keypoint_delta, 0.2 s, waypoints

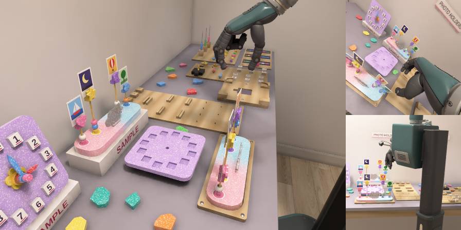R 157 184 543, 0 100 -1, -98 0 18, 50, tips 15 14 125, 24 79 125, 6 79 125, -10 40 66, -22 39 60. Base. Camera 1255, 0 52 86, 100 -1 0

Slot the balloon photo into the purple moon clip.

done
